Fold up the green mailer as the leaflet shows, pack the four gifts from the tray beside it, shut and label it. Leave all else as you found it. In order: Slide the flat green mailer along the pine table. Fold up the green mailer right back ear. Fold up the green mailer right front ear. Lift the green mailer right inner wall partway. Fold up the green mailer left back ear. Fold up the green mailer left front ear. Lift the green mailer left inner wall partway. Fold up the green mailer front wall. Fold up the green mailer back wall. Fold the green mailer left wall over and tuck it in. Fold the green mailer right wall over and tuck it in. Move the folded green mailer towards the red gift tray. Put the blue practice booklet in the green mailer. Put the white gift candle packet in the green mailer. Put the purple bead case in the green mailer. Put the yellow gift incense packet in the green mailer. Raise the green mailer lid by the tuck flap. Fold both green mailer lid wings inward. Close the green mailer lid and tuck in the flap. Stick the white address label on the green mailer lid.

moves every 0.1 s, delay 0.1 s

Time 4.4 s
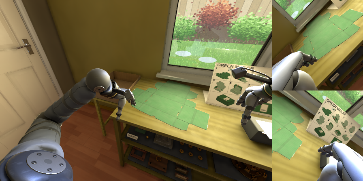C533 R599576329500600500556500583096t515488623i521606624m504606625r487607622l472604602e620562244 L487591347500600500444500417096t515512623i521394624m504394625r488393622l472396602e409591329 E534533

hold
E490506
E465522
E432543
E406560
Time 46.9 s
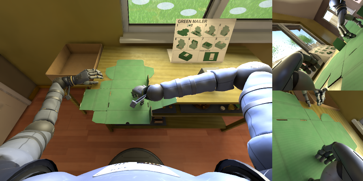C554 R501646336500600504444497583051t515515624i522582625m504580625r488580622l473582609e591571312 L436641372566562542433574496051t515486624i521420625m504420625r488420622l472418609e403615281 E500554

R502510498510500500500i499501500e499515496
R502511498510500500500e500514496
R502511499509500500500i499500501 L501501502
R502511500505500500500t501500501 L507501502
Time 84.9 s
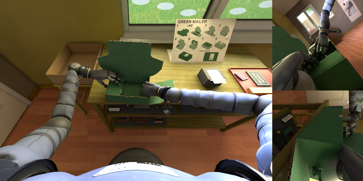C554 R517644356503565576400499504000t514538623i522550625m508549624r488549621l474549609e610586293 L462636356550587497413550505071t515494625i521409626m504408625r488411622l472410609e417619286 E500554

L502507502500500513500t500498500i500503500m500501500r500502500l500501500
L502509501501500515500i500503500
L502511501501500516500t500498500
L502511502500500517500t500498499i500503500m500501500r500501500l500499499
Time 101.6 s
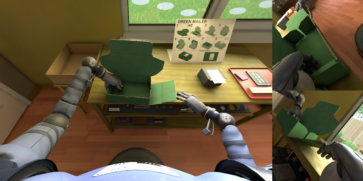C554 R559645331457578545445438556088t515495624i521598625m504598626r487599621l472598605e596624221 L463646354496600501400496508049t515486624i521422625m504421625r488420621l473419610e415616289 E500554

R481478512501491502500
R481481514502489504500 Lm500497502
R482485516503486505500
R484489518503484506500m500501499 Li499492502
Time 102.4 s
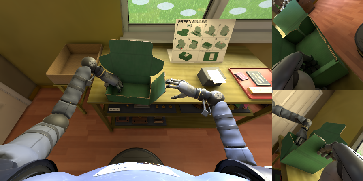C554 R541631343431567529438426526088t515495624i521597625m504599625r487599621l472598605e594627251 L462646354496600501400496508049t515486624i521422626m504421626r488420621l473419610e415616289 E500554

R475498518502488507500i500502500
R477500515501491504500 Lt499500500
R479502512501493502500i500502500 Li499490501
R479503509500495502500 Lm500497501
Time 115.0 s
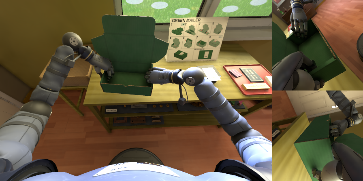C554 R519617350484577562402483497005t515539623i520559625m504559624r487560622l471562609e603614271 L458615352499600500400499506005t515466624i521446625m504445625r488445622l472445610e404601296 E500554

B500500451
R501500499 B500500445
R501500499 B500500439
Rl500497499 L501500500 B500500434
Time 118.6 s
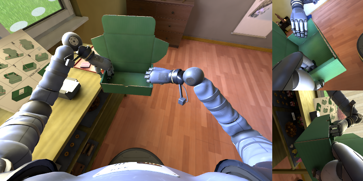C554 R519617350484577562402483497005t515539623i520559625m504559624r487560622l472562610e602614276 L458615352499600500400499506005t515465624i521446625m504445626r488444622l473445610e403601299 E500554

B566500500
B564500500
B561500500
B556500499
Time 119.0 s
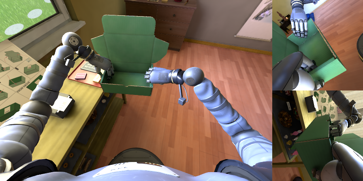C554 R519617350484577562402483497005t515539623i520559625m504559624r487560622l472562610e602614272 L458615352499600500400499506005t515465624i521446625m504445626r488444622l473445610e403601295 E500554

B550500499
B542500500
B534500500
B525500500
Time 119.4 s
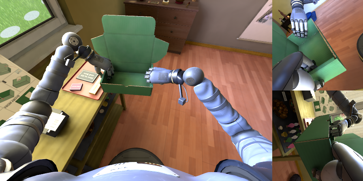C555 R519617349484577561402483497005t515539623i520559625m504559624r487560622l472562610e602614273 L458616352499600499400499506005t515465624i521446625m504445626r488444622l473445610e403601296 E500554

B516500500
hold
B500500504
Rt499512496i501493498r500498500l499498500 B499500511
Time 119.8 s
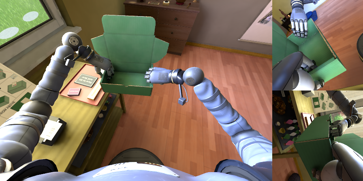C554 R519617349484577561402483497005t515539623i520559625m504559624r487560622l472562610e602614272 L458616352499600499400499506005t515465624i521446625m504445626r488444622l473445610e403601294 E500554

B500500520
L498501501 B500500528
Rt499513495i499494498m500496498r500497499l500496499 B500500536
R499499499 B500500543
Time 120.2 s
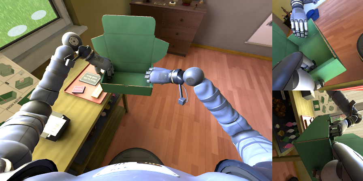C554 R519617349484577562402482497005t515539623i522558625m504559624r487560622l471562610e601614274 L458616352499600499400499506005t515465624i521446625m504445626r488444622l473445610e401601293 E500554

B500500550
Lt502482494m500505498l500502499 B500500556
R500500500 L499500500 B500500561
B500500566
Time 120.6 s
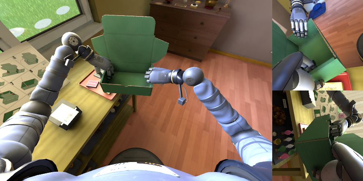C554 R519617350484577562402483497005t515539623i521558625m504559624r487560622l471561610e600614275 L458615352499600500400499506005t515465624i521446625m504445626r488444622l472445609e401601292 E500554

L499500499500499500500 B500500571
B500500574
B500500577
R500499500 L499500500 B500500579
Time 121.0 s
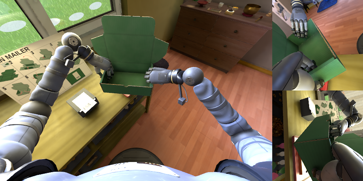C554 R519617350484577562402483497005t515539623i521559625m504559624r487560622l471561610e600614276 L458615352499600500400499506005t515465624i521446625m504445626r488444622l472445609e400601291 E500554

B500500581
B500500581
R500499499 B500500581
Rm501497499l501497499 B500500580
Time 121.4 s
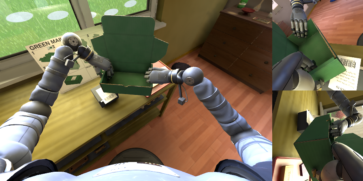C554 R519617350484577562402483496005t515539623i521558625m504559624r487560622l471561610e602614273 L458616352499600500400499506005t515465624i521446625m504445626r488444622l472445609e402601294 E500554

B500500578
B500500575
B500500571
B500500567
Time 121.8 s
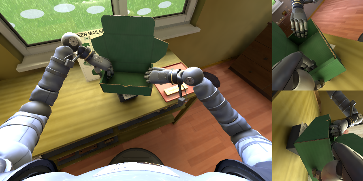C554 R519617350484577562402483497005t515539623i521559625m504559624r487560622l471561610e600614275 L458616352499600500400499506005t515465624i521446625m504445626r488444622l472445609e400601292 E500554

B500500562
B500500556
B500500549
B500500543
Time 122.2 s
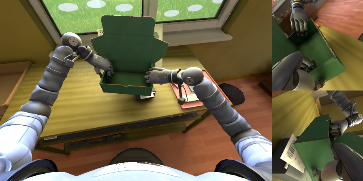C554 R519617350484577562402483497005t515539623i521559625m504559624r487560622l471561610e601614274 L458616352499600500400499506005t515465624i521446625m504445626r488444622l472445609e401601293 E500554

R502500499 L501500500 B500500536
B500500529
B500500521
R501499500 B500500513
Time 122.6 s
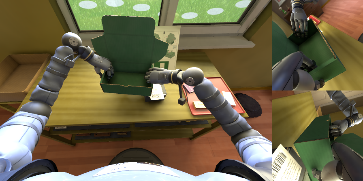C554 R519617350484577562402483497005t515539623i521559625m504559624r487560622l471561610e602614273 L458616352499600500400499506005t515465624i521446625m504445626r488444622l472445609e402601294 E500554

R502499500 L501499500
hold
hold
hold
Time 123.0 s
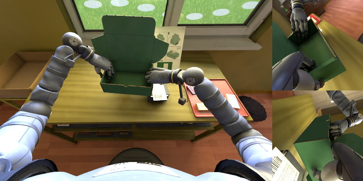C554 R519617350484577562402483497005t515539623i521559625m504559624r487560622l471561610e602614272 L458615352499600500400499506005t515465624i521446625m504445626r488444622l472445609e403601295 E500554

hold
R492502503500499500500 L492502502m500506497r500503498l502501500
R483504507 L482504505500499500500
R474506511500499501500 L473507507500498500500
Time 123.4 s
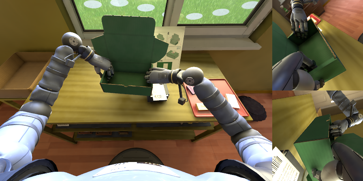C554 R517618351484577561402483496005t515539623i521559625m504559624r487560622l471561610e599614275 L455616352499600500400499506005t515465624i521446625m504445626r488444621l473444610e401601294 E500554

R469508514500498501500 L468508509500497500500
R467508515501498500500 L465509510500497500500
R466508515501498500500 L464509510500497500500
R466508515500498501500i500493497r501497499l502498500 L464509510500497500500t502483494r500502499l500501499
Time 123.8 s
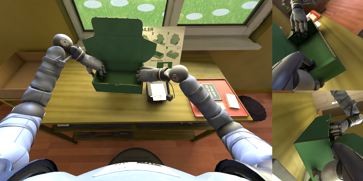C554 R503621357482577561402483493005t515539623i521559625m504559624r487560622l471561610e587617283 L442620356499600500400499502005t515465624i521446625m504445626r487444621l473444610e396599291 E500554

R466508515500498501500 L463509510500497500500
R466509515501498501500 L464509510500497500500
R467510515501498501500i500492497m500495498l500497499 L465510509501497500500
R473512512500498501500 L471513508501497501500
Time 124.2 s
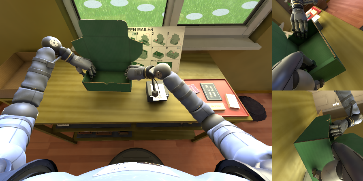C554 R488626364480577560402483489005t515539623i521559625m504560624r487560622l472562610e574617290 L426624361500600499400500498005t515465624i521446625m504445626r487444621l473444609e393597290 E500554

R480516509 L479517506500498501500
R489522506e487506496 L487522503
R495527503e492508492 L494526501i499509497l500501500
R499525501e497507492 L498525500
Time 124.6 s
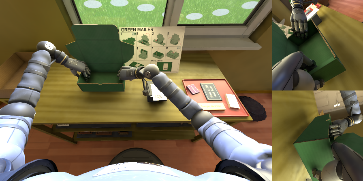C554 R480634367479577560402483488005t515539623i522559625m504559624r488560622l472562610e568618290 L418633363499600499400499497005t515465624i521446625m504445626r487444621l473444609e393598289 E500554

R501520500e500506493 L500520500
R502516499 L500515500
R502512499500500501500 L500511500
R502506500 L500506500
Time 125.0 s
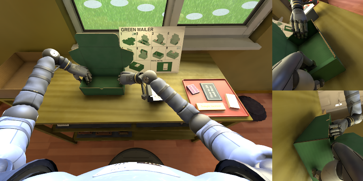C554 R479642367478577560402483487005t515539623i522559624m504559624r488560622l472562610e567620288 L418640363499600499400499497005t515465624i521446626m504445626r487444621l472444609e394600289 E500554

hold
L501501500
hold
R500500500500500500500
Rt500513495i499493498
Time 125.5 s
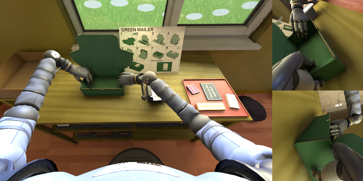C554 R479643367478577560402482487005t515539623i522558624m504559624r488560622l471562610e567620289 L418642363499600500400499496005t515465624i521446626m504445626r487444621l472444609e394600289 E500554

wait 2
Rt500512496i500494498m500497498r500498499l501498500 Lt501485495i499508497m501505498l500501500
Rt500505498i500498499m500499499r500499500l500499500 Lt500494498i500503499m500502499r500501500
Rt500499500i500501500m500501500r500501500l500501500 Lt500501500i500499500m500499500r500499500l500499500
Rt500498500i500502500m500502500r500502500l500502500 Lt500502500i500498500m500498500r500498500l500498500
Rt500497500i500503500m500503500r500503500l500503500 Lt500502500i500497500m500497500r500496500l500496500
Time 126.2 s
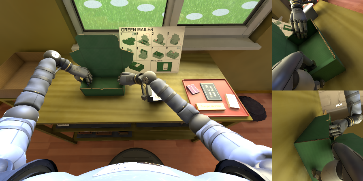C554 R479643367478577559402483487007t515537623i521560625m504560624r487561622l472563610e567620289 L418642363499600500400499496007t515467625i521445626m504444626r487443621l472444609e394600289 E500554

Rt500496500i500504500m500504500r500504500l500504500 Lt500503500i500496500m500496500r500495500l500495500
Rt500488500i500512500m500510500r500510500l500512499 Lt500510500i500487500m500489500r500490500l500491500
Rt500479501i500519500m500518501r501513500l499517499 Lt500515500i500483500m500486499r500486500l500487500
Rt500473501i500524500m500519501r500519500l500523499 Lt500510500m500486500l501489500
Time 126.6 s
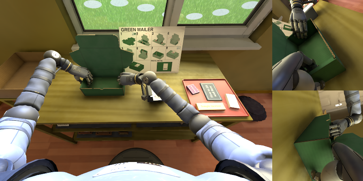C554 R479643367478577560402482487023t515529623i521568625m504568624r487568622l472571610e567620288 L418642363499600500400499496022t515473625i521436626m504436626r487435621l472436610e394600289 E500554

Rt500471501i500525501m500523502r500523500l499522497 Lm500492500r500492500l500490500
Rt500473499i500523500m500527500r500525501l500521493
Rt500480498m500522499r500522499l501512495
Ri500509498r500514499l501508496
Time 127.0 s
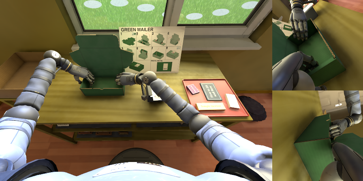C554 R479643367478577560402482487089t515495624i521600626m504598626r488597623l471599605e567620288 L418642363499600500400499496040t515481625i521426626m504426626r487425621l472424610e394600289 E500554

hold
Rm500501500
hold
hold
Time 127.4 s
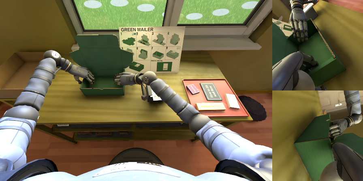C554 R479643367478577560402482487096t515488623i521605624m504606625r488606622l472604603e567620288 L418642363499600500400499496040t515481625i521426626m504426626r487425621l472424610e394600289 E500554

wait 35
R500499500 L500499500
R501493499 L500491499
R502483497501500500500 L500481497
R502471496 L499469495500499500500
R501461494500501501500 L499460494
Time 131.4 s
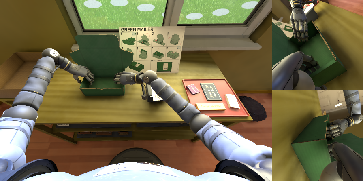C554 R480638366478577560402482487096t515488623i521605624m504606625r488606622l472604603e569619289 L418636362499600500400499496040t515481625i521426626m504426626r487425621l472424610e392598288 E500554

R501460490498503504500 L493460493501495499500
R503464485496505508500 L486467492501489498500
R504472482494508511500 L481477491501485497500
R504482480493509512500 L479486492502483496500
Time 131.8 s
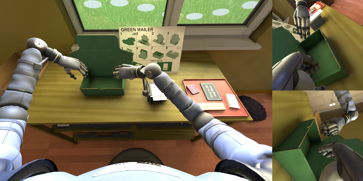C554 R480621361475577558404474494096t515488623i521605624m504606625r488606622l472604603e570619288 L413620359501600501401501484040t515481625i521426626m504426626r487425621l472424610e385595283 E500554

R504488481494509513500 L478493493502483496500
R504491482494509513500 L478496494502483497500
R504492482493509513500 L478497493502483497500
R505493482493509512500 L478497493502483497500
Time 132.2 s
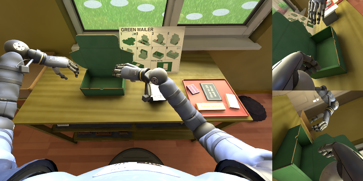C554 R482616353468577554411455511096t515488623i521605624m504606625r488606622l472604603e570626277 L404617356505600505409507459040t515481625i521426626m504426626r487425621l472424610e379597272 E500554

R505493482494509512500 L478496493502483497500
R504493482494510513500e499511474 L478496494502483496500
R504493482493510513500e499510474 L479496494502484496500
R505493482493509513500e497510473 L479496493502484497500
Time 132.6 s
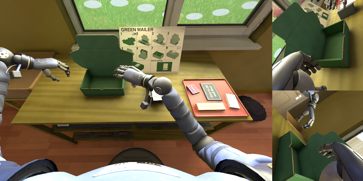C554 R484613344460576552424441529096t515488623i521605624m504606625r488606622l472604603e569632265 L394615354509599510424513437040t515481625i521426626m504426626r487425621l472424610e375597261 E500554

R505492482494509513500e498508473 L478497493502483497500
R504493481494509512500e499507473 L478497493502483497500
R504494483494508511500e498505475 L481497494502485498500
R504494485495507510500e498504479 L484497495501487498500
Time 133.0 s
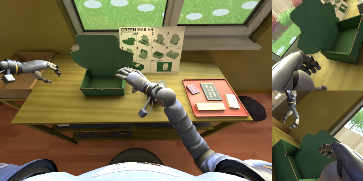C554 R485610337454573550440432543096t515488623i521605624m504606625r488606622l472604603e569634256 L386614351511598515440519422040t515481625i521426626m504426626r487425621l472424610e373597253 E500554

R503496491497505506500e499503487 L490498497501491498500
Re500501495
hold
R500501500500500500500
